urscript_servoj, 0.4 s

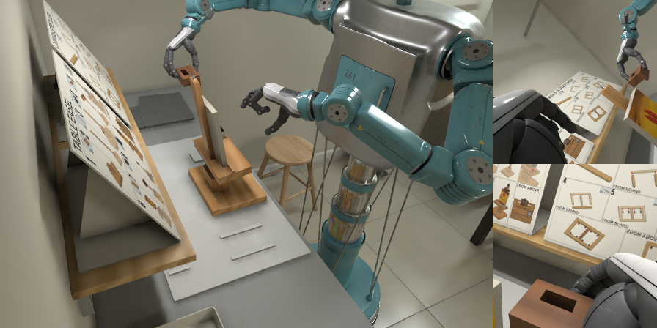R joints 39 86 -37 97 103 -52 23, 457 -426 380, -1 50 -86, 99 -14 -9, 50, tips 15 15 124, 21 80 125, 4 81 125. L joints 57 37 -51 111 72 -41 -3, 478 7 437, 26 -51 -82, -37 73 -58, 48, tips 15 -4 124, 15 -89 125, 6 -44 74. Torso joints 468. Camera 957 651 895, -46 -65 -60, -84 55 5
servoj([0.6738, 1.4969, -0.6399, 1.6932, 1.7918, -0.8994, 0.4097]) # right
rq_move(121) # right
set_thumb([0.015, 0.015, 0.124]) # right
set_index([0.021, 0.080, 0.125]) # right
set_middle([0.004, 0.081, 0.125]) # right
servoj([0.9939, 0.6423, -0.8973, 1.9435, 1.2552, -0.7173, -0.0604]) # left
rq_move(128) # left
set_thumb([0.015, -0.004, 0.124]) # left
set_index([0.015, -0.089, 0.125]) # left
set_middle([0.006, -0.044, 0.074]) # left
set_torso([0.468])

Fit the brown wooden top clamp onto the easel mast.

servoj([1.0582, 1.2881, -0.6396, 1.6467, 1.6217, -1.3110, 0.6253]) # right
rq_move(161) # right
set_thumb([0.017, 0.039, 0.119]) # right
set_index([0.021, 0.064, 0.123]) # right
set_middle([0.004, 0.072, 0.123]) # right
servoj([0.9941, 0.6429, -0.8965, 1.9434, 1.2571, -0.7170, -0.0613]) # left
rq_move(130) # left
set_index([0.016, -0.089, 0.126]) # left
set_middle([0.006, -0.044, 0.075]) # left
